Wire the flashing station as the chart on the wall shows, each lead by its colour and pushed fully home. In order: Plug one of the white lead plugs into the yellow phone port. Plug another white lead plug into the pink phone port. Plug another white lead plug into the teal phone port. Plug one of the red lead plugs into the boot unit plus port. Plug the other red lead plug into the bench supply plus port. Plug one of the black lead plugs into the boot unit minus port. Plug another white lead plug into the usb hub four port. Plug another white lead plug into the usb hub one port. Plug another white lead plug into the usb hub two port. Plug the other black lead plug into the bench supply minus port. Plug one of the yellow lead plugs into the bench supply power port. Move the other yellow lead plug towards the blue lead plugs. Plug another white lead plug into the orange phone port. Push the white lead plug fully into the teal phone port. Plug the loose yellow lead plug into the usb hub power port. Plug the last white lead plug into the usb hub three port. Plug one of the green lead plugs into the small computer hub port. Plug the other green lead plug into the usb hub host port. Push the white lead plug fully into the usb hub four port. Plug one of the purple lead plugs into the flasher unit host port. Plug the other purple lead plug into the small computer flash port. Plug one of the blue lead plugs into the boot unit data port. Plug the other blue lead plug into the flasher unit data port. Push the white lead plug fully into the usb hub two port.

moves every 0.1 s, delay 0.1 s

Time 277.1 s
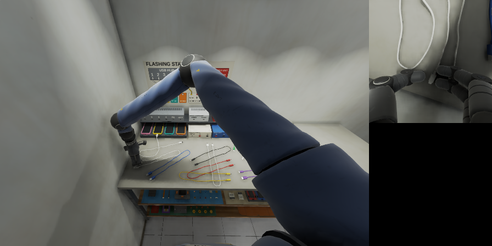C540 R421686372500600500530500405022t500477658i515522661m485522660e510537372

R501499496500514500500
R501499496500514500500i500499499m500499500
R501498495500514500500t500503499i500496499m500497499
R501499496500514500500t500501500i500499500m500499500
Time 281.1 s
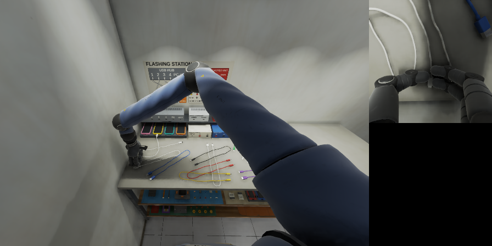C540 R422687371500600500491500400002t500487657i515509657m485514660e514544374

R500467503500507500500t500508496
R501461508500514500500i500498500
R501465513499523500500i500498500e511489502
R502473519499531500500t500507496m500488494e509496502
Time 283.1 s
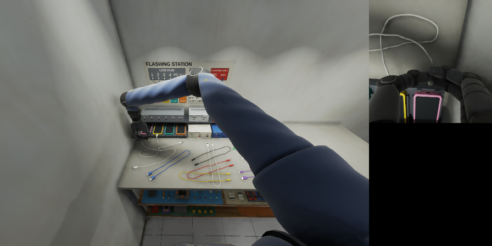C540 R421677410499600502400499498000t500490657i515506657m485516663e517550375

Rm500491495
hold
hold
hold
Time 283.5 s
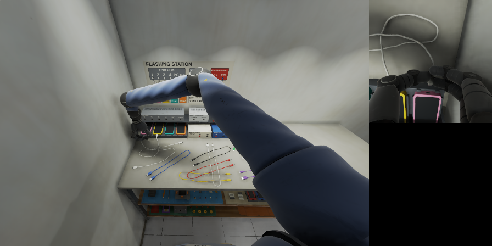C540 R421677410499600502400499498000t500490658i515507658m485516663e517550375

hold
hold
hold
hold
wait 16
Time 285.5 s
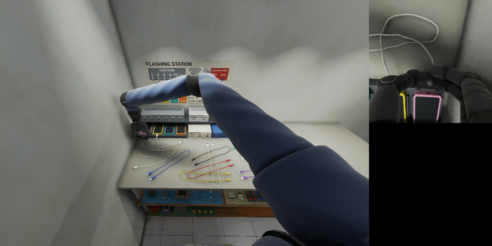C540 R421677410499600502400499498000t500489658i515507658m485516663e517550375

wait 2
R501499500502499505500
R503499500505497510500
R506499501506496513500t500504498m500491495
R505499501507495515500t500505497i500499499m500490494
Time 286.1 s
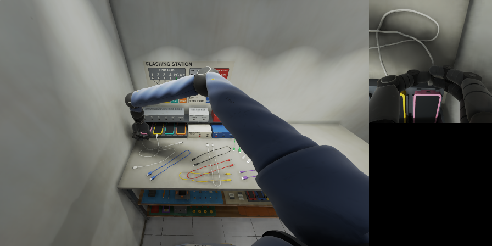C540 R422677411490599507401490495000t500489658i515507658m485516663e525550377

R504499501506496513500t500506497m500489494
R502499500504497509500t500507496i500498499m500488494
R500499499502498505500t500506497i500499500m500489494
R499499499
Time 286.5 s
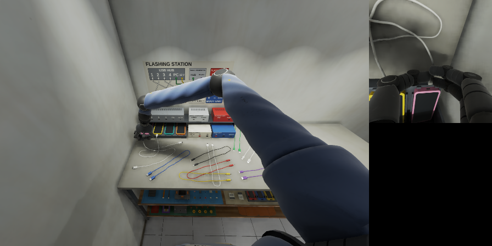C540 R423677412474596513404475488000t500490658i515506657m485516663e542553380

R499499499500500501500
hold
R500499500500500501500
R500500504500500506500
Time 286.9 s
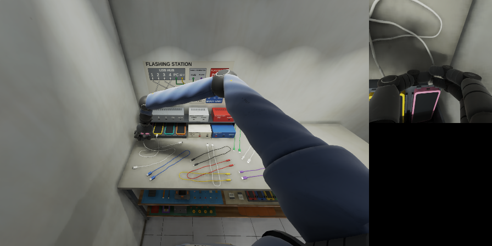C540 R423677412472595513404474488000t500490658i515506658m485516663e545553380

R501502508501499510500
R502502508501499507500i500499499m500488493
R500502504500500503500t500507496i500498499m500487493
R498502502
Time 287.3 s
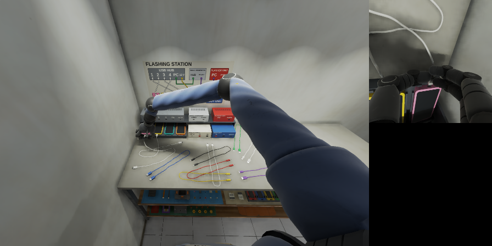C540 R423678415463592513407465487000t500490658i515506657m485516663e552557381

R498501503
Rt500507496
hold
Rt500505497m500487493
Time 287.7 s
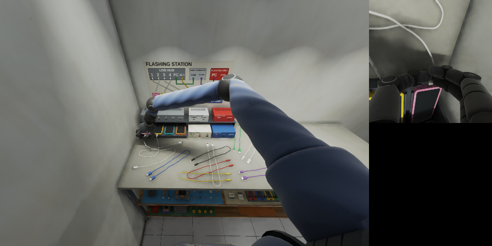C540 R423679416463592513407464487000t500491657i515505657m485516664e552558381

Rt500502499i500502501m500490494
R499499499
Re497499500
hold
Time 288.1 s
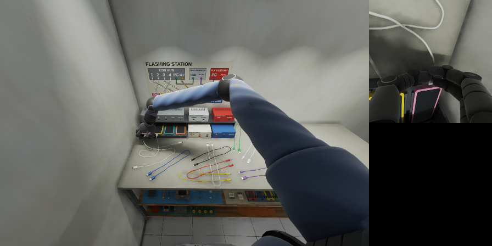C540 R423679416463592513407464487000t500490658i515506658m485516663e552558381

hold
hold
R499500500
R498501502
R498501502500500501500
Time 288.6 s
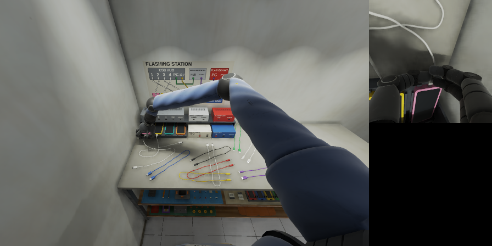C540 R423679416463592513407464487000t500490658i515506658m485516663e552558381

R499501502500499503500
R500500502500499504500
R500499502500500504500t500504498m500490494
R499499501500500503500t500505498i500499500m500489494
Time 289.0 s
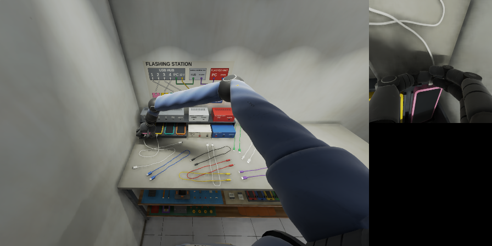C540 R422679418460591513409461486000t500490658i515506658m485516663e554560381

R500500501t500506497i500498499m500488493
Rt500507496i500497499m500487493
hold
Rt500508496i500497499m500485492
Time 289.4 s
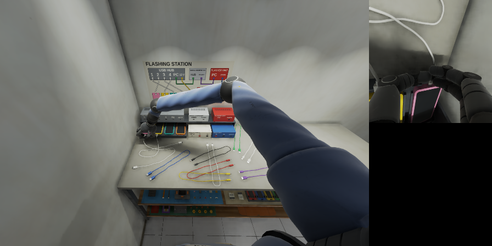C540 R422680418457590512410459486000t500491658i515505658m485516664e556561381

Rm500485491
Rm500484491
R499499499t500506497
R500499492500499499500
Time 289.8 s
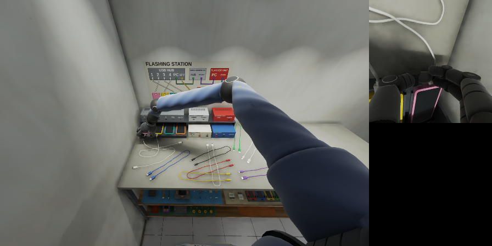C540 R422679418457589512410459486000t500492657i515505657m485516664e556561381

R500499485499497498500
R500500483497492494500
R501502484496487489500
R500504486496485485500
